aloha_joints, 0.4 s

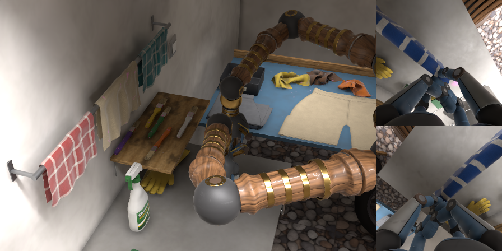R joints 42 88 -104 117 83 -79 71, 581 -132 1084, -1 0 -100, 100 8 -1, 0, tips 0 -2 172, -27 0 110, 0 16 181, 15 0 140. L joints 38 89 -104 119 82 -78 86, 562 97 1085, -1 0 -100, -100 -9 1, 1, tips 0 8 176, -27 0 110, 0 -13 180, 12 0 140. Torso joints 502. Base. Camera 279 1205 2206, 26 -76 -59, -95 -32 -1
[0.671, 1.554, -1.821, 2.071, 1.436, -1.363, 1.502, 0.00, 0.000, 0.008, 0.176, -0.027, 0.000, 0.110, 0.000, -0.013, 0.180, 0.012, 0.000, 0.140, 0.737, 1.543, -1.810, 2.040, 1.441, -1.375, 1.236, 0.00, 0.000, -0.002, 0.172, -0.027, 0.000, 0.110, 0.000, 0.016, 0.181, 0.015, 0.000, 0.140, 0.502, 0.000, 0.000, 0.000]

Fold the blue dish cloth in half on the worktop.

[0.671, 1.554, -1.821, 2.071, 1.436, -1.363, 1.502, 0.00, 0.000, 0.002, 0.173, -0.026, 0.000, 0.114, 0.000, -0.006, 0.176, 0.018, 0.000, 0.129, 0.737, 1.543, -1.810, 2.040, 1.441, -1.375, 1.236, 0.00, 0.000, -0.001, 0.172, -0.026, 0.000, 0.113, 0.000, 0.005, 0.176, 0.021, 0.000, 0.130, 0.502, 0.000, 0.000, 0.000]
